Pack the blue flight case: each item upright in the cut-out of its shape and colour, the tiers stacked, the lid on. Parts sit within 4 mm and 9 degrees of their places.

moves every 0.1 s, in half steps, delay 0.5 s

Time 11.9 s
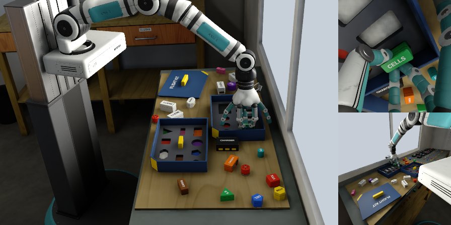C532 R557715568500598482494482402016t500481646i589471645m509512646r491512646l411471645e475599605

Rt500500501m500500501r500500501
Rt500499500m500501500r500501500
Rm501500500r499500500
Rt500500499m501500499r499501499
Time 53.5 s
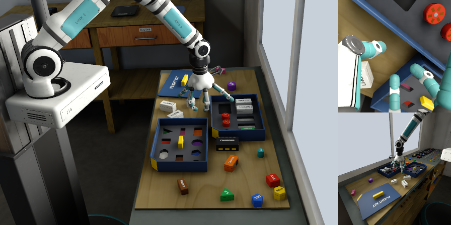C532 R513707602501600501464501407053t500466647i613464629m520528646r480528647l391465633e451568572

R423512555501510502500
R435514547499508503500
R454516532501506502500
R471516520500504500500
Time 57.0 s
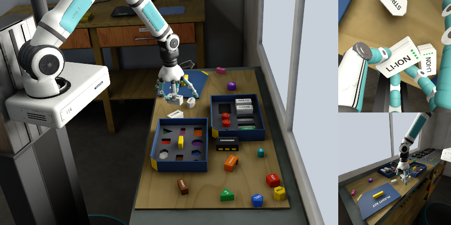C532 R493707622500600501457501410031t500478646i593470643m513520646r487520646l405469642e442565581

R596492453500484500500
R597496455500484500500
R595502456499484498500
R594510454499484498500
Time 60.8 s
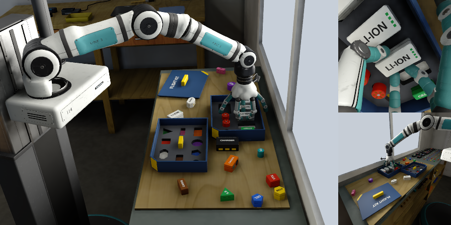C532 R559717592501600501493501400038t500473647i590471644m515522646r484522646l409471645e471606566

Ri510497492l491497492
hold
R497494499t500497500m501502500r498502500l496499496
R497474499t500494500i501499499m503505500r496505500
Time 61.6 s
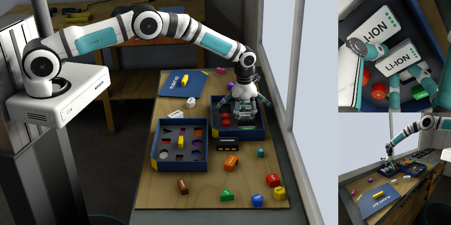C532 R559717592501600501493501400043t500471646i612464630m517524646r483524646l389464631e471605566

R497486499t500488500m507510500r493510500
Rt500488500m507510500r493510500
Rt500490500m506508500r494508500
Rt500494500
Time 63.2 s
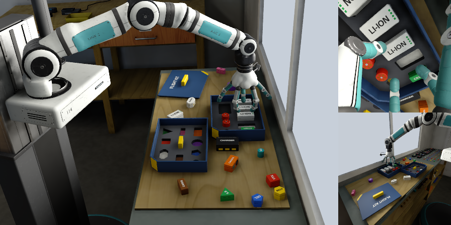C532 R559705592501600501493501400055t500478643i597468641m525534648r475534648l408470643e469597566

Rt500515488i494502502l505502500
Rt500514487l505502500
R494498494t500513486i496501501l506502500
R486498477t500509487i496501500l506502500
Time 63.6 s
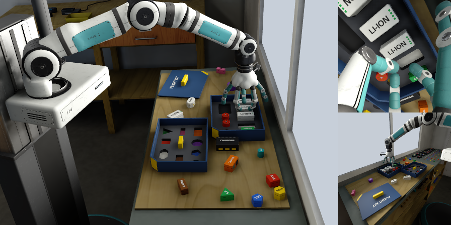C532 R559705592501600501493501400025t500502630i586472647m518524647r483523647l423475649e469597566

R478496459500502500500t500505489i496501500l506502500
R467496439t500502492i496501500l505502499
R458496425t500500495i495502500l505502499
R454496412500502500500i494502500l505501499
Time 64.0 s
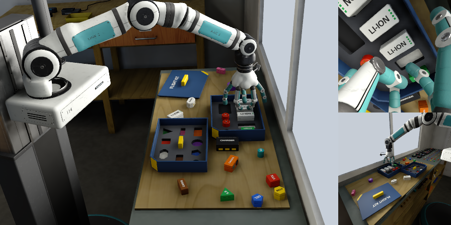C532 R559705592501600501493501400034t500521615i581474649m516522646r484521647l429477649e469597565

R451498404t500500498i494502500l505501499
R449500403498502501500i494502500l505501499
R451502409t500500499i494502500
R456506420499502503500i494502499l502501499
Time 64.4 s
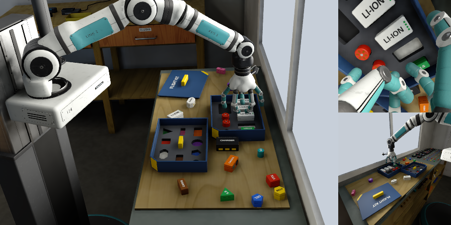C532 R553705581501600501492501400038t500528602i576475649m516522646r484521647l436479649e467587560

R465510432t500500501i495502499
R475510451i495502499
R484510470i495502499
R489504487i494502499
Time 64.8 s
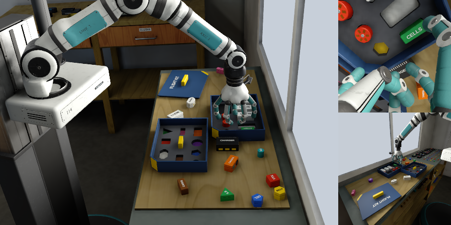C532 R543705561501600501491501400038t500528599i568478649m516522646r484521647l442481647e463577550

hold
Ri497501499
hold
R498504501
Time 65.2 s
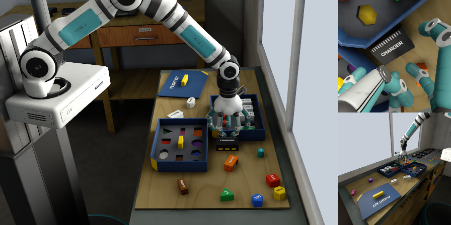C532 R537708548500600501490501400038t500528600i562480648m516522646r484521647l443482647e462575545

R498514501499502498500
R500528500
R500540500
R497544499
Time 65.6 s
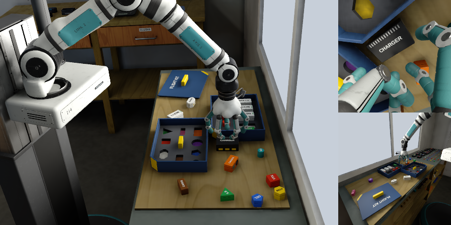C532 R536708547500600500490500400038t500528600i556482647m516522646r484521647l443482647e462575545

R497536499
R496526499
R496512499l497500500
Rl496501500
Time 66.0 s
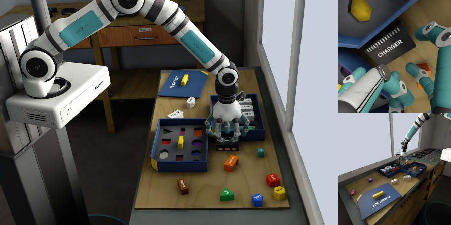C532 R537714548500600500490500401038t500528600i556482647m516522646r484521647l443482647e464579545

Rl495501500
Rl494501500
hold
Ri487504500l503501500
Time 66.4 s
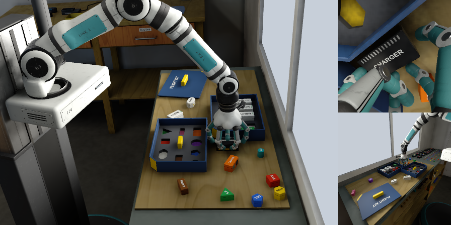C532 R537720548500600500489500401038t500528600i556482647m516522646r484521647l445482647e467583545

R497496499500500500500l515503500
Ri488504500
Ri490503500
Ri488504499l506502499
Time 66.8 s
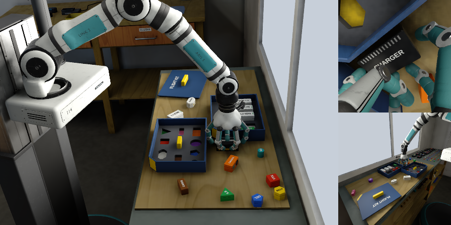C532 R536720548500600500489500401038t500528600i556482647m516522646r484521647l441482647e467583545

Ri487503498
Ri485503497
Ri483502496
Ri484500496
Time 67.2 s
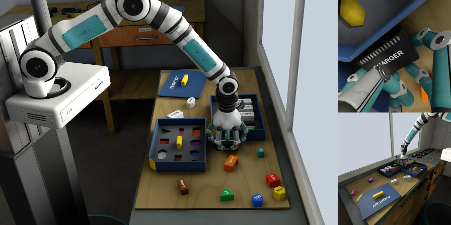C532 R536720548500600500489500401038t500528600i546486647m516522646r484521647l451485647e467583545

Ri485499496
hold
hold
hold
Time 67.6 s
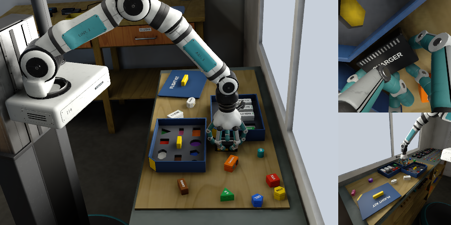C532 R536720548500600500489500401038t500528600i542488647m516522646r484521647l448485647e467583545

R501488496
R505478490
R515480474
R521490461
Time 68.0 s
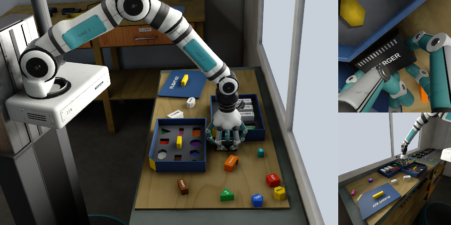C532 R536720548500600500489500401038t500528600i539486647m516522646r484521647l446485647e467583545

R518502465
R512510479
R503510491
R499506498
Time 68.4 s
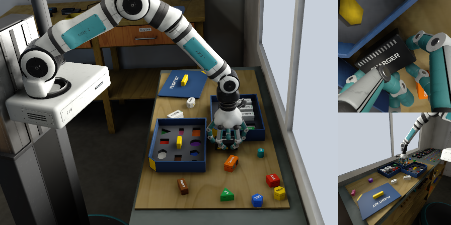C532 R538718545500600500489500401038t500528600i539486647m516522646r484521647l446485647e466582544

hold
hold
hold
Ri513496501l496499500
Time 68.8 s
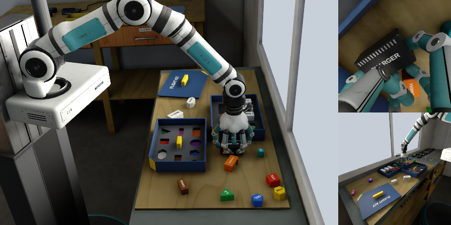C532 R542720540500600500489500401038t500528600i539486647m516522646r484521647l446485647e468585541

Ri515495501l495498500
Ri516495502l493498500
R497498499i513496499l497498500
Ri507499499l501499500
Ri502501498
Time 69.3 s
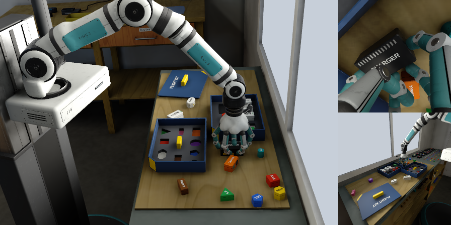C532 R542720540500600500489500401038t500528600i540485647m516522646r484521647l446485647e468586541

Rl503499499
hold
hold
hold
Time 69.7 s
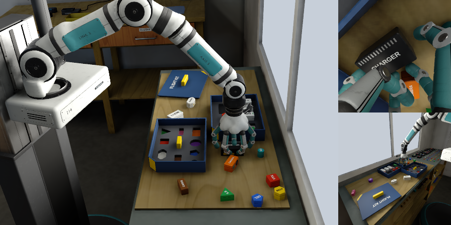C532 R542720540500600500489500401038t500528600i557480647m516522646r484521647l441483647e468586541

R497488499
R497476499
R497464499
R497458499
R497462499
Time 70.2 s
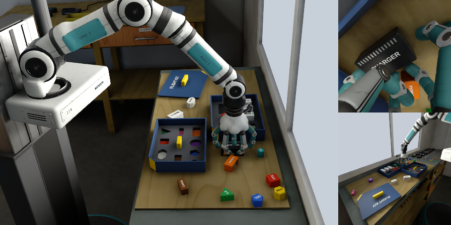C532 R542720540500600500489500401038t500528600i557482646m516522646r484521647l444482646e468586541

R497474499
R498486501
hold
hold
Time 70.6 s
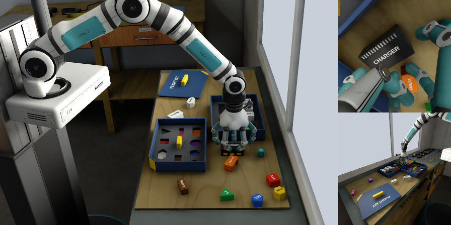C532 R542714540500600500489500401038t500528600i557482646m516522646r484521647l444482646e466581541

hold
Rt500490523i498501500m505507500r495507499l502500500
Rt500483530
Rt500483526m505508500r495507500
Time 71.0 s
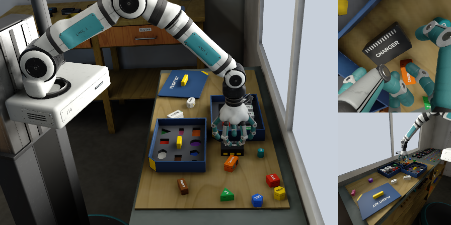C532 R542710540500600500489500401038t500528600i557482646m516522646r484521647l444482646e465579541

Rt500485512m505507501r494508501
Rt500485508m504505500
Rt500487505r497504500
Rt500488504
Rt500488504
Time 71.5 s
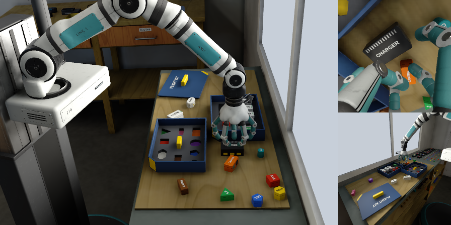C532 R542710540500600500489500401039t500514627i555482646m520528646r480527646l445482646e465579541

Rt500488503
Rt500488503
Rt500488502
Rt500488501
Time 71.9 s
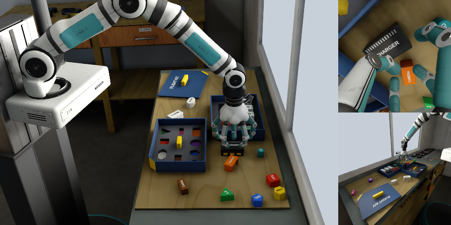C532 R542710540500600500489500401039t500498634i555482646m524532646r476533647l445482646e465579541

Rt500481507
Rt500479508
hold
hold
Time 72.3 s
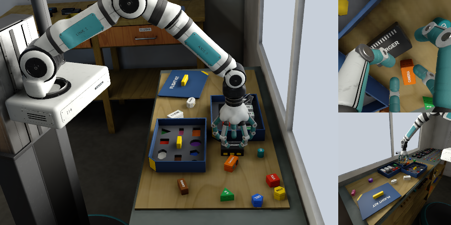C532 R542710540500600500489500401048t500485639i555482646m524533646r476533646l445482646e465579541

hold
hold
hold
hold
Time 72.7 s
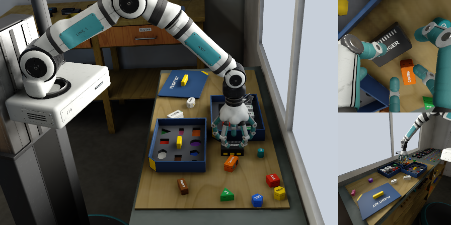C532 R542710540500600500489500401063t500462646i555482646m524533646r476533646l445482646e465579541

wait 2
R494504506
R490512514
R490528514
R492538509
R495536504
R498524501
R497512499
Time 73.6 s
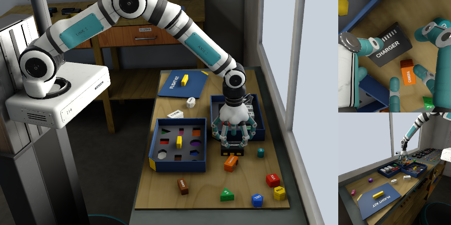C532 R541711541500600500489500401065t500460647i555482646m524533646r476533646l445482646e465580542

hold
hold
Rt500508500m494492500r506492500
hold
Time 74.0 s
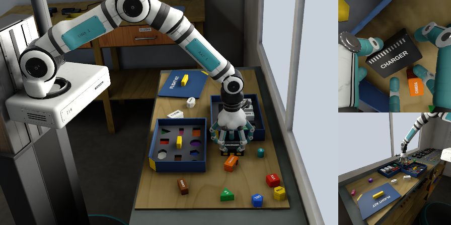C532 R540719543500600500489500401065t500460647i555482646m524533646r476533646l445482646e467584543

hold
Rt500504500m497496500r503495500
Rt500507499m496493499r505493499
Rt500509498m494491498r506491498
Rt500511497m493489497r507489497
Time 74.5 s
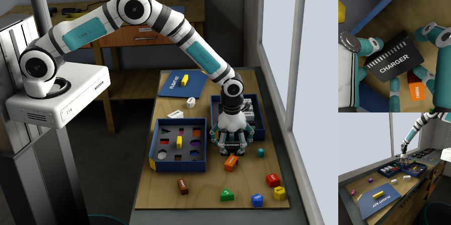C532 R540720543500600500489500401058t500463647i555482646m522530647r478530647l445482646e468585543

Rt500513495m493488496r507488495
Rt500516493m493488494r506488494
Rt500518492m495489495r504489495
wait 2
R497488499
R497476499
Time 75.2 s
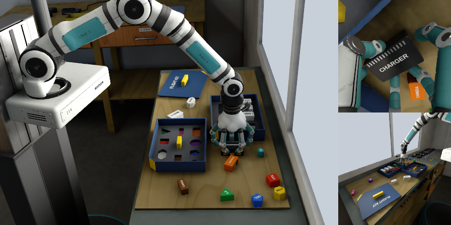C532 R540720543500600500489500401049t500465647i555482646m518526647r482526647l445482646e468584543

R497460499
R497452499
R498460501
R498472501
R497484499
hold
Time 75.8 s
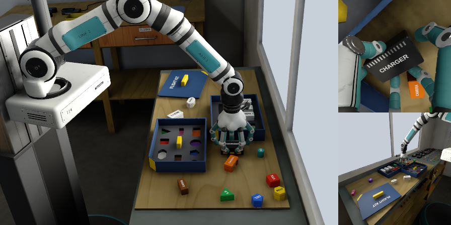C532 R540717543500600500489500401049t500466647i555482646m518526648r482526647l445482646e466582543

hold
hold
R498482507500494500500t500507497i548484491m496492497r504493497l452485491
R498468520500486500500t500514494i551483488m492487494r508488494l448483488
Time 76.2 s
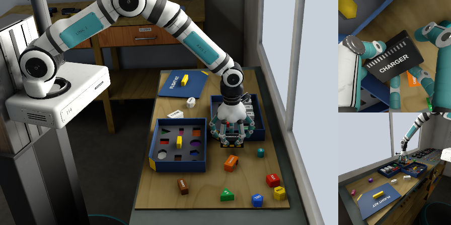C532 R540710543500600500489500401049t500466647i555482646m518526648r482526647l445482646e464578543

R499462540500474500500t500521491i537488491m489483492r511484492l462488491
R499466561498460501500i507498497l493498497
R499476580498448501500i495502503m491484492r509485493l506502504
R501486592500440500500i494502504r507485493
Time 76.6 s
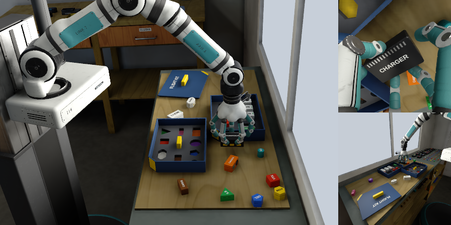C532 R540708543500600500491500400049t500465647i563480648m518526648r482526647l438479648e464577543

R501492597499436498500i494502504m493484492l506502503
R501494597499436498500i494502503r506484493l506502503
R498498595500438500500
R500500595500438500500
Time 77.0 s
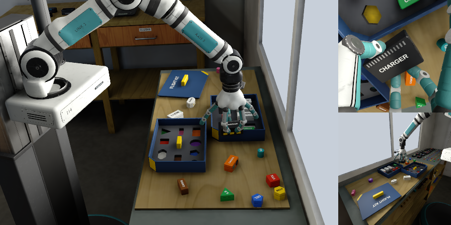C532 R540702556500600499519499402047t500465647i598468640m516525647r484525647l402468640e462574549

R501502597499436498500i499500501m494483493
R501504597499436498500
R500512595499438498500
R501518590502440499500i499500500m495483493r505484493l501500501
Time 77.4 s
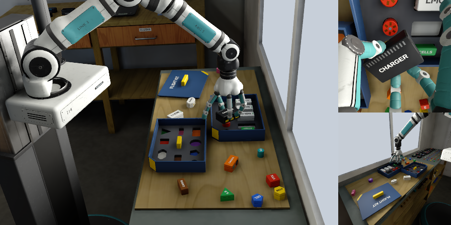C532 R541702577501600498562498422047t500465647i591471644m515525647r484525647l409470644e461576560

R499524580502448499500
R498528564501458497500
R497530541499472498500
R499526522500486500500
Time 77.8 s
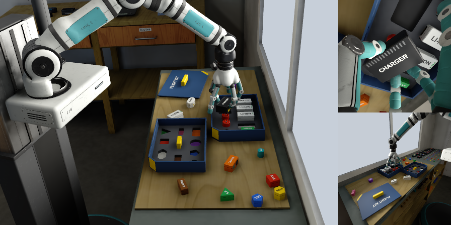C532 R542704599503600498592497460047t500465647i590471645m516525647r484525647l410471645e461582570

R498514507502494499500m496482492r504483493
hold
hold
hold
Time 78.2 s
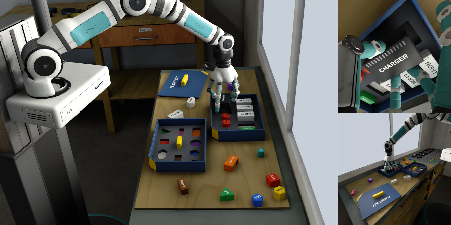C532 R542710613503600499600497491047t500465647i589471645m516525647r484525646l411471645e462590577

R501498497501500497500
R503500497503500495500t500522490m497483493r503483493
R501502496
R499506496
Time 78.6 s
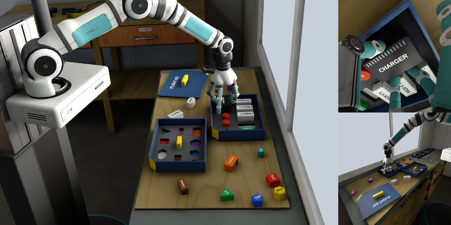C532 R542712614503600500600497494047t500464647i589471645m516525647r484524646l411471645e463592578

R497508499
R497510499
R497512499
R497510499m498482493r502483494
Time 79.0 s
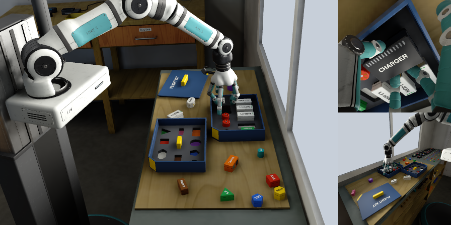C532 R543713614506600501600494494047t500464647i589471645m516524647r484524646l411471645e463592578

R498504501
hold
R497496499
hold
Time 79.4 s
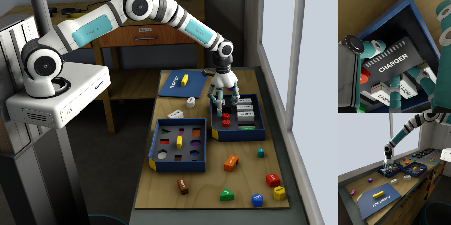C532 R543716614505600501600495494047t500464647i589471645m516524647r484524646l411471645e464594578

Rt500518493m496488495r501487495
Rt500506498m500495499r500496499
Rt500499500m501500500r500501500
Rm501500500
Rm501501500r499501500
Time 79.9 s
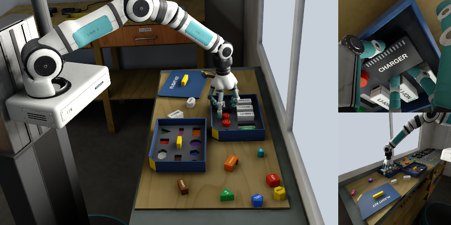C532 R543717614506600501600495494047t500464647i589471645m516524647r484524647l411471645e464594578

Rt500500499
Rt500498500m502502500r497502500
Rt500494499i508498496m506506499r494506499l492498496
Rt500496500i515495491m507507499r493507499l487496492
R497498499t500499500i516495490m505505500r496505500l484495489
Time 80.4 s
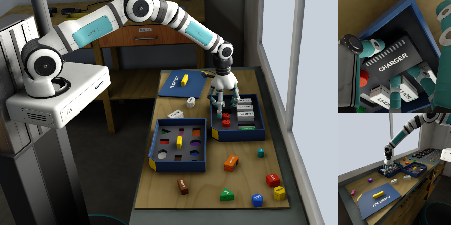C532 R543717614506600501600494494050t500462648i589471645m517526647r483526647l411471645e464594578

Rt500501500i515495490m502502500r498502500l485495489
Rl489496491
Rt500501500i507498494m500499500l493498494
Rt500502500l496499496
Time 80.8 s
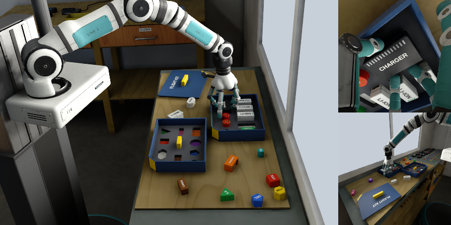C532 R543717614506600501600495494059t500458647i593470643m520529647r480529646l407470644e464594578

Rl497499498
R497496499
R497484499
R496470499
